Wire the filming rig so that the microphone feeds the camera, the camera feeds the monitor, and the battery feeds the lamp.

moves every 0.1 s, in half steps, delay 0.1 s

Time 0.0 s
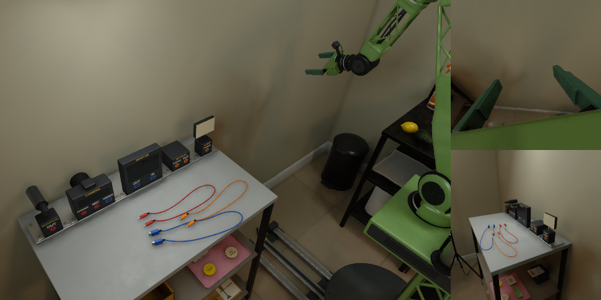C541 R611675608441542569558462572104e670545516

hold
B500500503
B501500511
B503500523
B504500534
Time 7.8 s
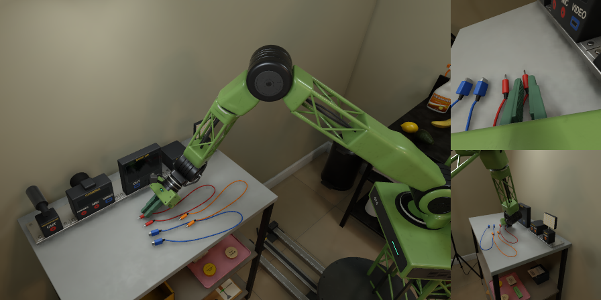C541 R443752439436556448437500578011e539615464

hold
hold
hold
R500488500
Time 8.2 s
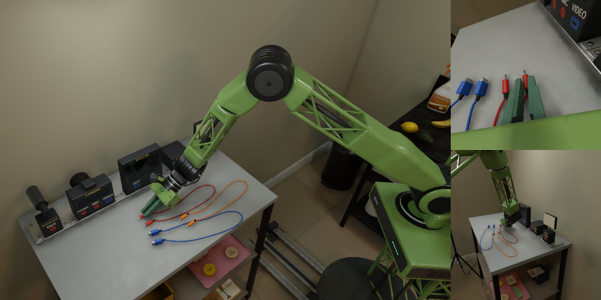C541 R443752439436556448437500578010e539615464

R500472500501502498500
R495458496502510486500
R487454490501520470500
R481464488504524469500
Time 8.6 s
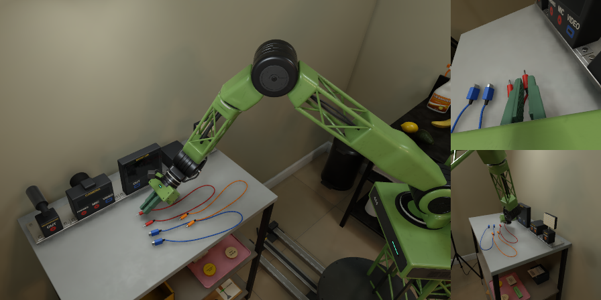C541 R442747439437559450439502579010e542611463

R479484487506526474500
R477496487507528477500
R476496484508528480500
R468496478508530486500
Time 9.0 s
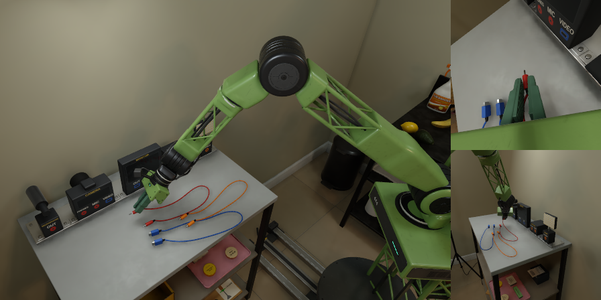C541 R437742435443574466459511591010e545604454

R459500475508532490500
R454502470507532492500
R443500464506532500500
R436500457506532507500
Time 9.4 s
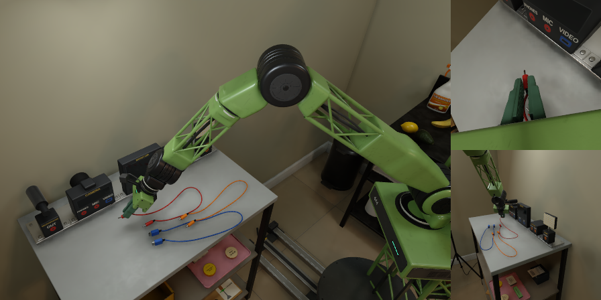C541 R428742430442580483482508598010e544605443

R431500451505532509500
R429496452504532512500
R428496454503534514500
R428494454502536516500
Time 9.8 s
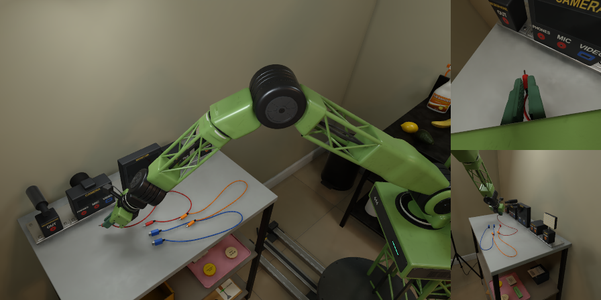C541 R414742420435576500505504600010e540613430

R431494457499542519500
R436496461498548521500
R441496465497556523500
R444496467494562526500
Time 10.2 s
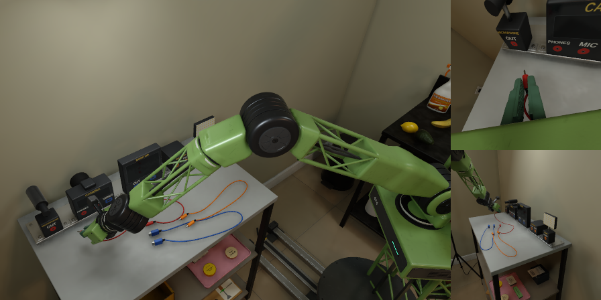C541 R400741411429567522536508593009e535625416

R445500476493560527500
R446506489491554527500
R453512505492540519500
R458516518495522511500
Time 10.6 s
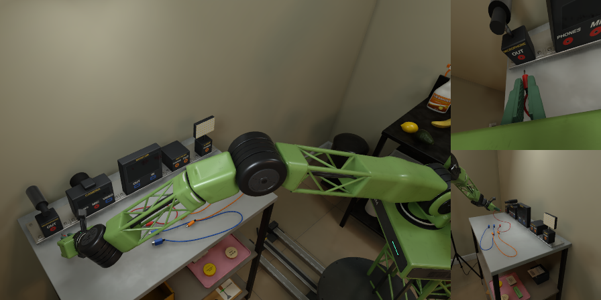C541 R389741407432556548568522570009e530645403

R467514523500508506500
R477512521500502504500
R489508511
R497500503500500500500
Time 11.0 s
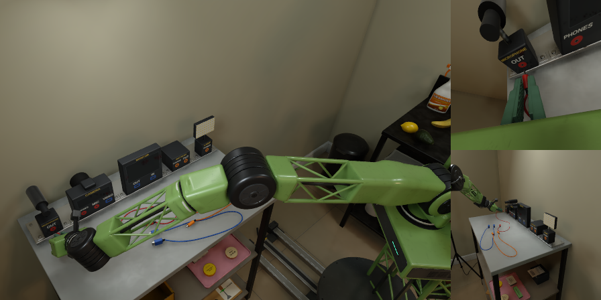C541 R382743411433553552571526565010e526658403

R500500500
hold
hold
hold
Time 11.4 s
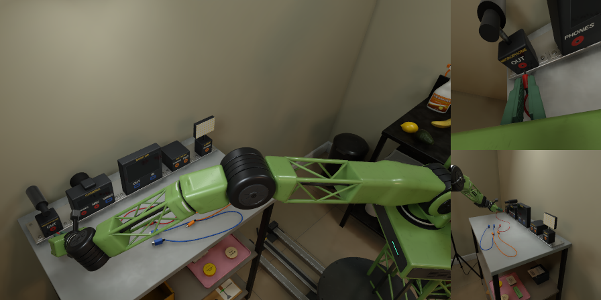C541 R382743411434554552572526565010e525659403

R499500502
R495502502
R492502503
R491502505
R493500506499498502500
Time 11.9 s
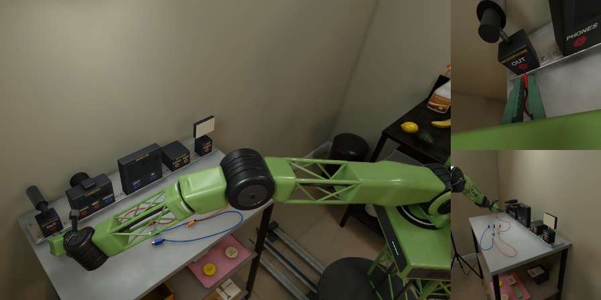C541 R381744412434554552572525565010e525660404

R493500506
R493500508
R493502508
R494500509
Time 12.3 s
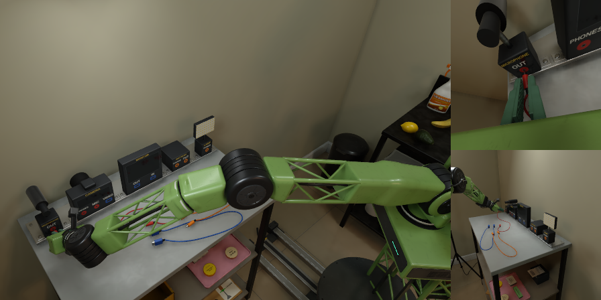C541 R379744414433553551571526566010e524661405

R494500509
R492500510
R492500510
R491500511
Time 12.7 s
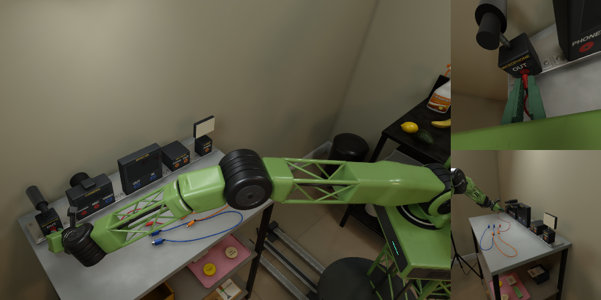C541 R379744414433554551571526566010e524662405

R491500511
R488500514
R487500516500500500500
R484502517
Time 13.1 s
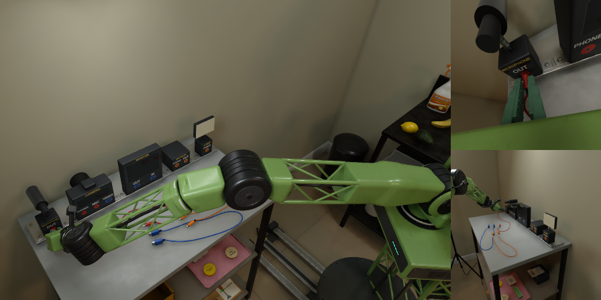C541 R378744415433554551571526566010e524663406

R484502519
R484502519
hold
hold
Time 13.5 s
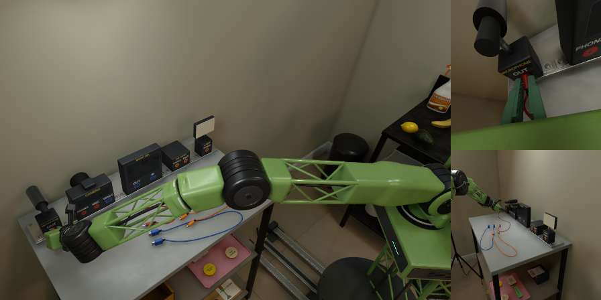C541 R377744416433555550571526565010e523664407

R495500507
R501500498500500500516
R503500499
hold
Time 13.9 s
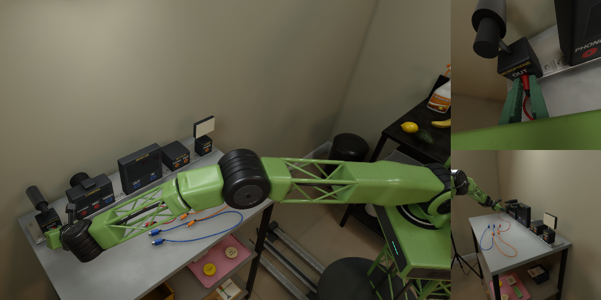C541 R377744417434555550571526565020e523664407

hold
R501496498
R507488492
R516476483500498500500
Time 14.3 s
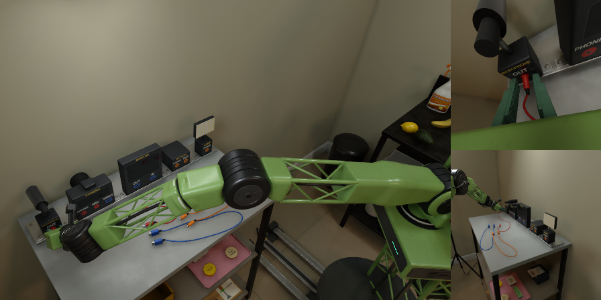C541 R377743416434555551571526565026e523664407

R528458473504488495500
R542450470506474490500
R554458483509458484500
R562478501513446479500
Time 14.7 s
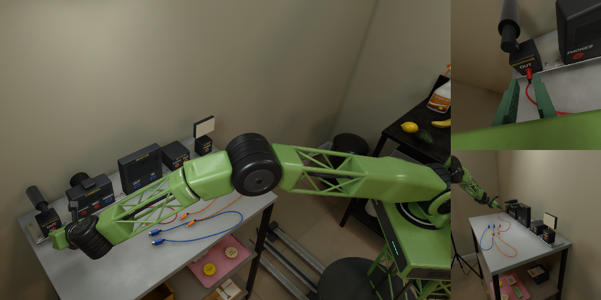C541 R385735410430556543562520575026e528649406

R570500518512438475500
R581508529509434473500
R591510537504440474500
R594512540501452477500
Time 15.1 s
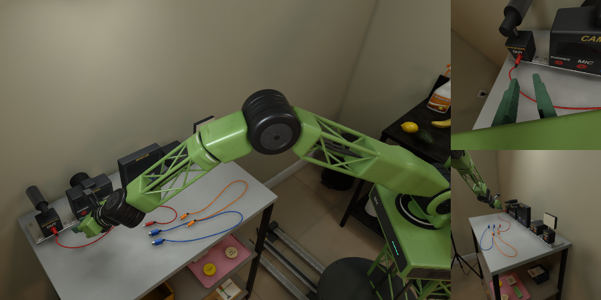C541 R400734414427566515525505597026e536623417

R586512539499464480500
R578512536500472483500
R575512534500474485500
R584512538497472486500
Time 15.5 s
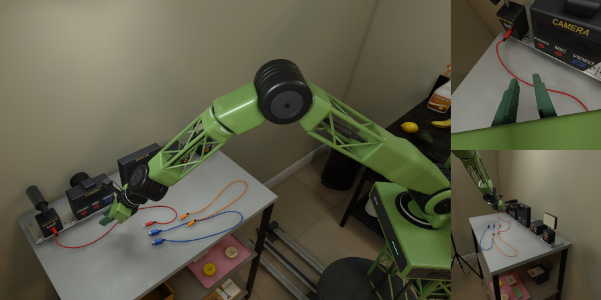C541 R418736422435576498500502600026e542609429

R593510546494468487500
R591510541493468491500
R577508533491468496500
R568506530492468499500
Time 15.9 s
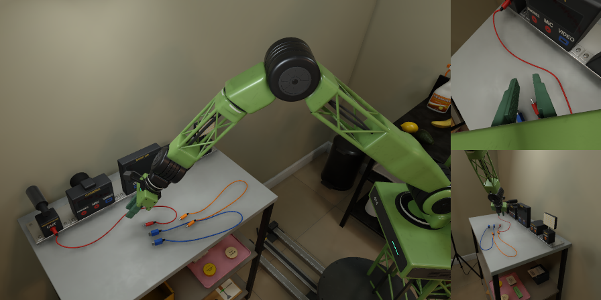C541 R436737430443580481478507597026e547600441

R556504527491470505500
R547502521491472511500
R542502519491474516500
R540498518492474519500
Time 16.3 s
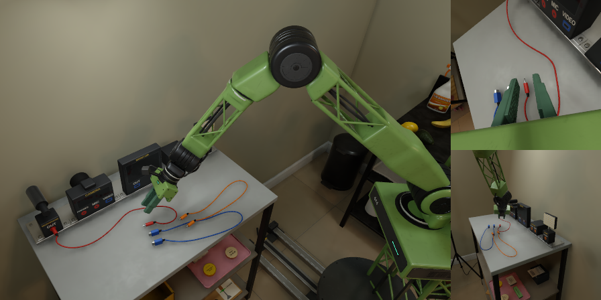C541 R447737434444576466459510591026e550596452

R542500519492476520500
R544510520494478526500
R545514522496480531500
R534520516497484524500
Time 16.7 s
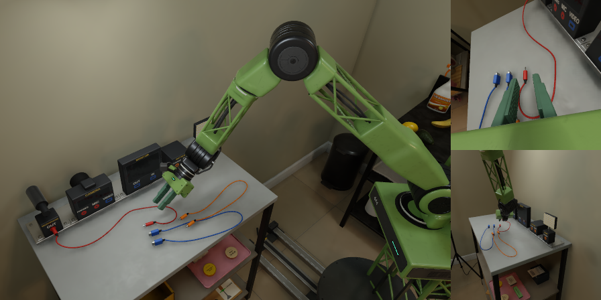C541 R457738439439563451441505580026e551597461

R511526505497492512500
R496524494
R496514494
hold
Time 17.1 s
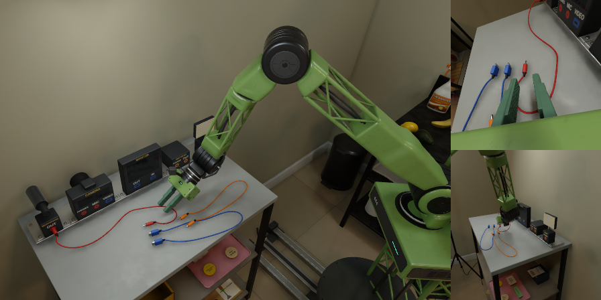C541 R460743440437557447436501577026e548602466

hold
hold
R493504495502504501500
R486510488502510501500
R474518474499522502500
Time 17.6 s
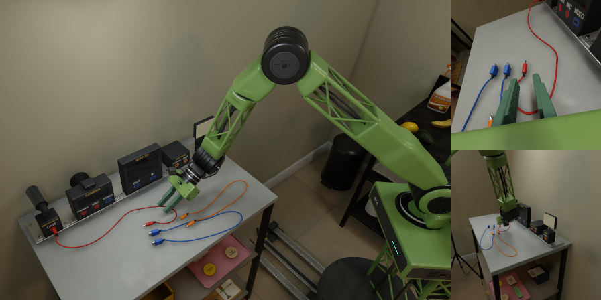C541 R459743440437557448437500577026e547602465

R463522468499534502500
R463528468502532501500
R470532473502522501500
R477530482500512500500
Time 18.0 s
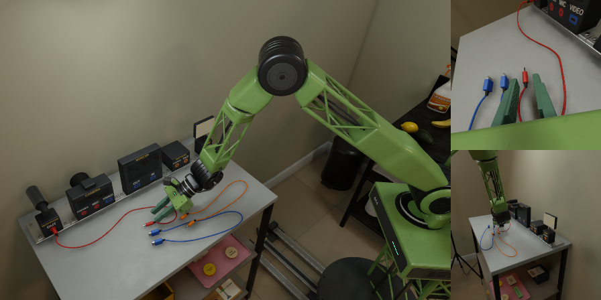C541 R452748433427556461453500588026e544606454

R482520491
R493508497
R499504497500500500474
hold
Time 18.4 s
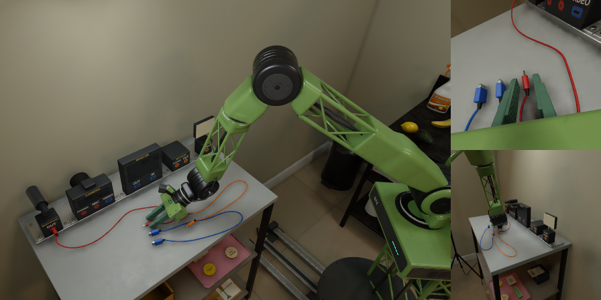C541 R449752431425556465458500591027e541610451

hold
R499502502
hold
hold
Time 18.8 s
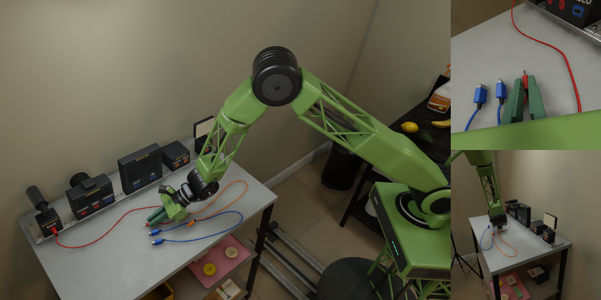C541 R449752431425556465458500591011e541610451

hold
hold
R500486500
R500472500499500497500
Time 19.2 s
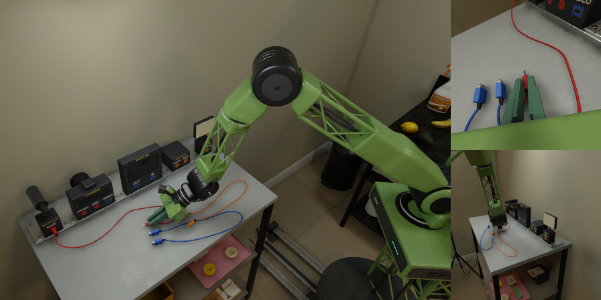C541 R449752431425556465458500591009e541610451

R499466497493502486500
R498472495489504474500
R498478495489506468500
R499486497495508470500
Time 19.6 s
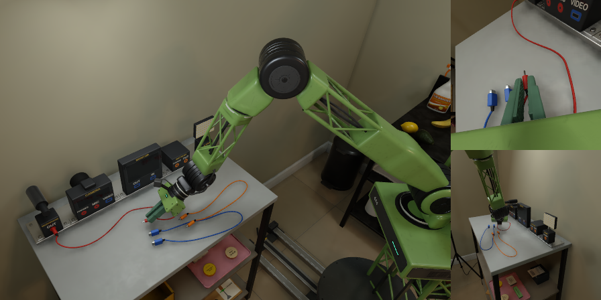C541 R448746430432563463460510591009e545604451

R496492500498510473500
R497494501500512474500
R495494502503514477500
R491496501507518483500
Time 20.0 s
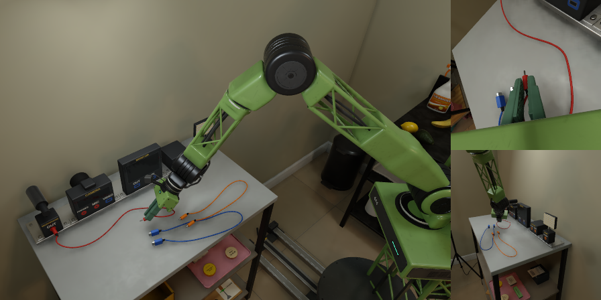C541 R448744430443575467471519594009e547600449

R489496500508520486500
R485496500510520487500
R476494501512522492500
R464496498513526499500
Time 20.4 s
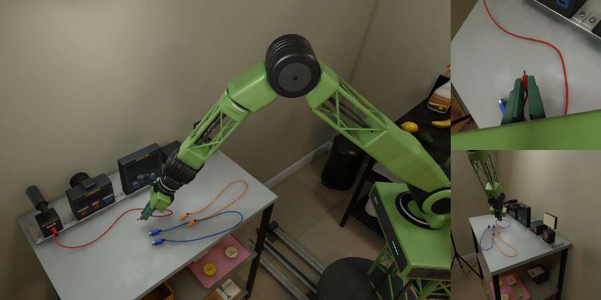C541 R446743430447582478484516597009e548599444

R457496495514530503500
R451498493513530505500
R449500492511530509500
R447498493511530511500
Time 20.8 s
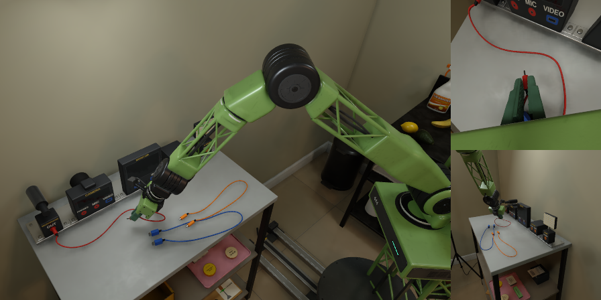C541 R436743429444583499507506600009e546602436

R448494494512534513500
R452494496513538516500
R452498500516548519500
R452496506519556523500
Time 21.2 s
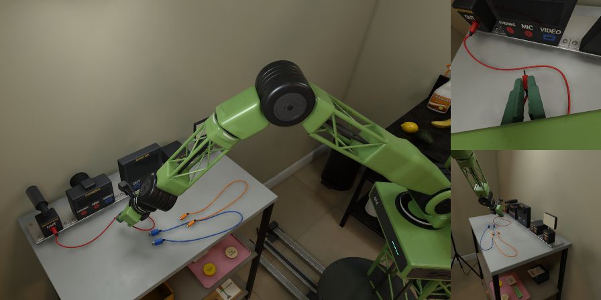C541 R426742429439577518529500596009e543608426

R457500511517560526500
R461500517517558528500
R463506522513542520500
R464512524508524512500
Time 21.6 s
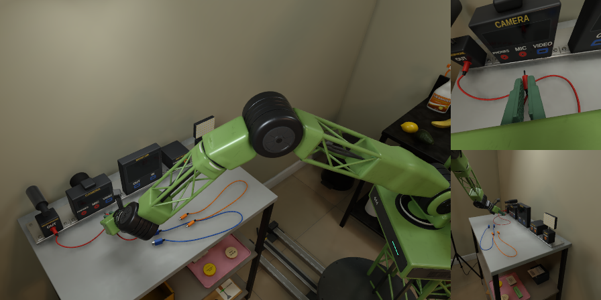C541 R417741431441562552565498576009e536623414

R470512527501510507500
R478512521501504503500
R488506513
hold
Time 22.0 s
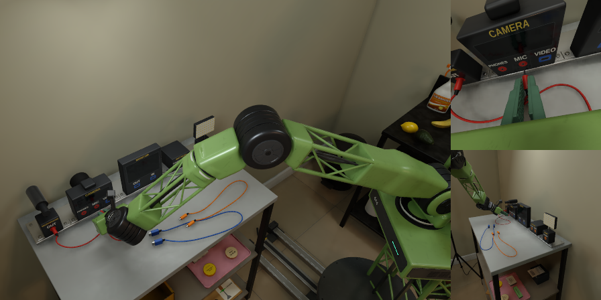C541 R410744436444556561574500567009e532633414

hold
hold
R499502502
hold
hold
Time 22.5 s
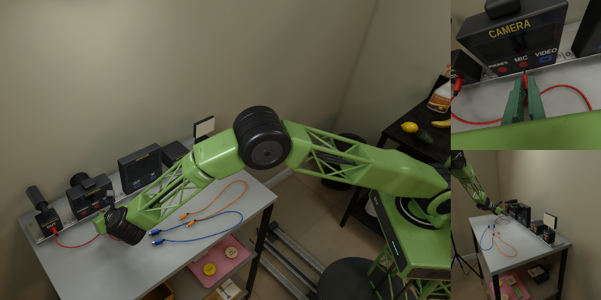C541 R410744437444556561574500568009e531634414

R499502502
hold
hold
hold
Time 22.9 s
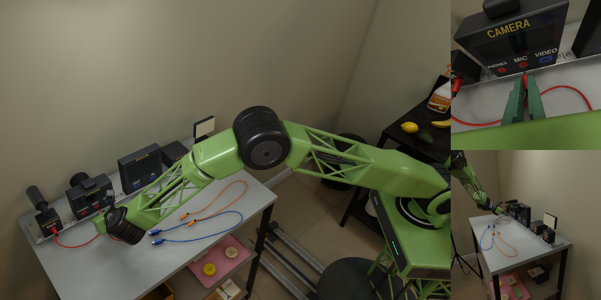C541 R409744437444556561574500568009e531634414

hold
R499498502
R496498505
R495498507
R495500507
R493498506499500502500
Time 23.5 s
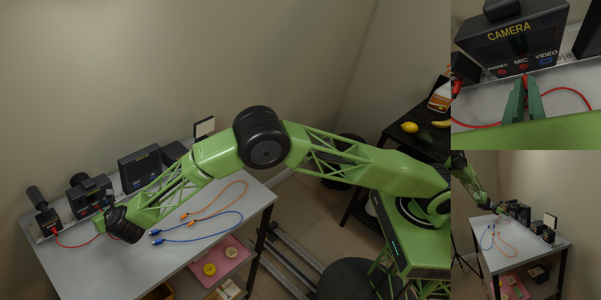C541 R409744438444556561574500567009e531634415

R493500508
R493500508
R493500508
R493500506
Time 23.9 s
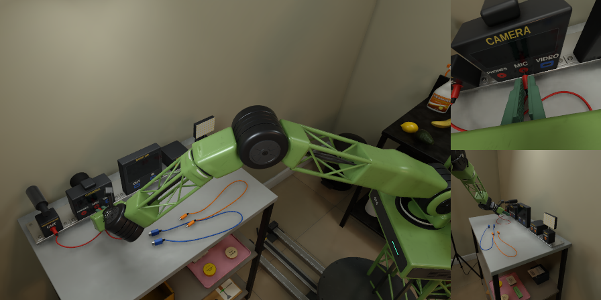C541 R408744439444556561574500567009e531635416

R493500508
R493500508
R492500510
R492500510
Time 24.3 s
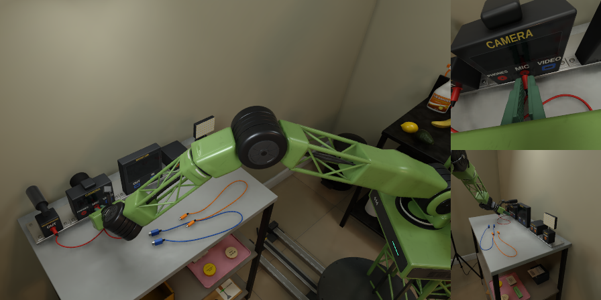C541 R406744440444556561574500567009e530636417

R491500511
R488500513
R486500514
R485500516
